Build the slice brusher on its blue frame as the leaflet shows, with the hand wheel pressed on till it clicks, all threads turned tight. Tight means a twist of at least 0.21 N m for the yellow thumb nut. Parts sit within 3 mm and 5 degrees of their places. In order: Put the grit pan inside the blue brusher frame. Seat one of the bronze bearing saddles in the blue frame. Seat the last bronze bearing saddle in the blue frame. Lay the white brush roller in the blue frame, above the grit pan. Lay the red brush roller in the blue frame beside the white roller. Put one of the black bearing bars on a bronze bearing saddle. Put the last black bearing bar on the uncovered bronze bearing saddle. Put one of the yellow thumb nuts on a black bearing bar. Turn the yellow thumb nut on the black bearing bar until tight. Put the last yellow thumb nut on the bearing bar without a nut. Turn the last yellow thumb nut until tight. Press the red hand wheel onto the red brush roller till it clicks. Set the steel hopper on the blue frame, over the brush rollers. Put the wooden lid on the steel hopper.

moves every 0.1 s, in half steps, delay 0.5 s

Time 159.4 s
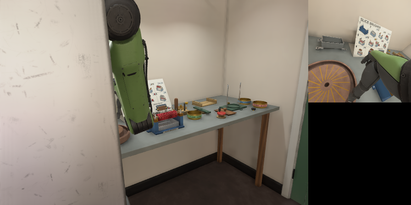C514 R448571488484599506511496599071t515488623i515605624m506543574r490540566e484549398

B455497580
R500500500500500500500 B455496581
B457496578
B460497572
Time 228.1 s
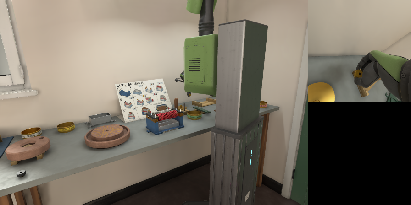C514 R575580628513599504537492593022t515529624i524565625m506567625r490542556e603554548

hold
R500496500
R500490500e500490500
R500478500e500478500
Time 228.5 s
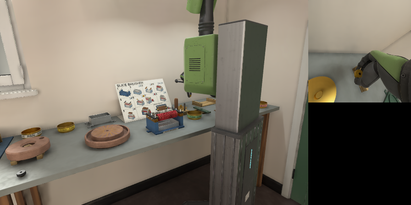C514 R575580626513599504537492593022t515529624i524565625m506567625r490542556e605556546

R499466498e500466500
R499458498e500458500
R500448500e501452502
R502442499e499450502
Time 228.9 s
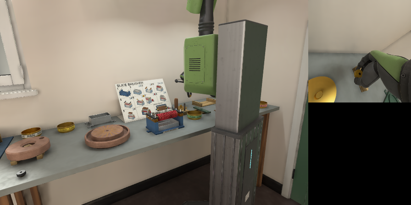C514 R575580626513599503537492593022t515529624i524565625m506566625r490543556e605555546

R502444499e501452502
R500452500e500454500
R500452500e498454501
R500452500e500454500
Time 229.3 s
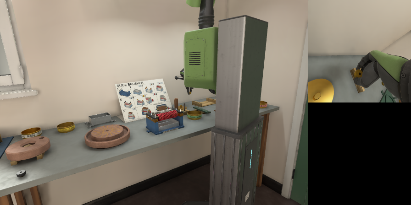C514 R575571626513599503537492593022t515529624i524565625m506566625r490543556e605547546

R499452498e500454500
R501456498e500454500
R500452500e500454500
R500452500e500454500
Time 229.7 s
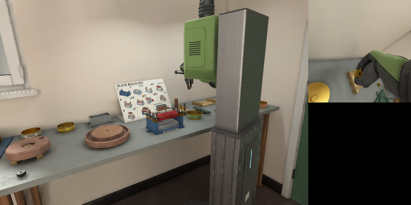C514 R575562626514599504537492593022t515529624i524565625m506566625r490543556e605539546

R500452500e500454500
R502454499e500454500
R500454500e500454500
R500452500e500454500
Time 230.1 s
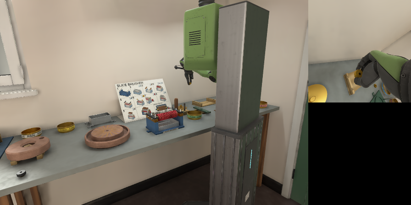C514 R575552625514599503537492593022t515529624i524565625m506566625r490543556e605529546

R499452498e500454500
R499456498e500454500
R500466500e501458498
R500476500e501470498
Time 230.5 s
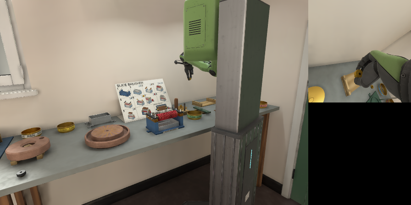C514 R575542626514599503537492593022t515529624i524565625m506566625r490543556e605519546

hold
hold
hold
hold
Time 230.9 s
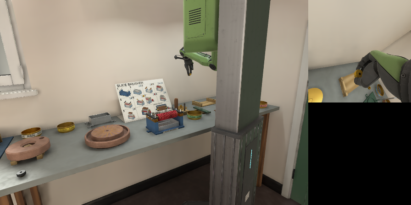C514 R575533626513599503537492593022t515529624i524565625m506566625r490543556e605509546

hold
hold
B497500504
B491500513
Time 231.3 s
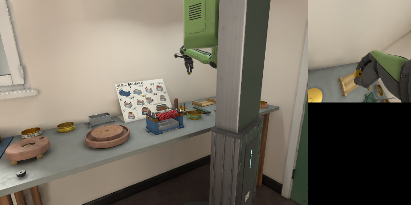C514 R575531626513599503537492593022t515529624i524565625m506566625r490543556e605506546

B484500524
R501496496 B476499536
B469499546
R499496496 B462498555
B457498562
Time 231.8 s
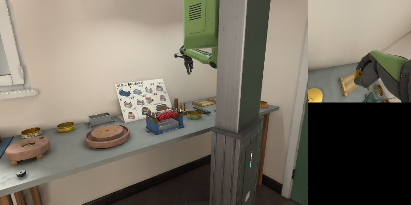C514 R574531625513599503536492593022t515529624i524565625m506566625r490543556e605506546

B453497570
B449496575
R499500498 B446496580
B443496581
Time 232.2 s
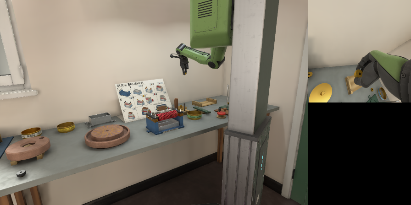C514 R562531617513599505526492596022t515529624i524565625m506566625r490543556e602506542

B443496582
R500498500 B443495583
B444495581
B446496577
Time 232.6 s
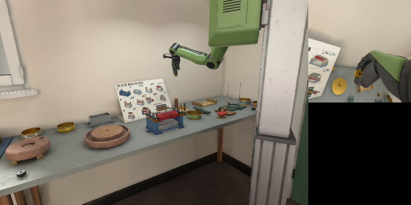C514 R541531599512599507505492600022t515529624i524565625m506566625r490543556e596506535

R500500500500500500500 B450496571
R501500502 B454497567
B459497559
B464498549
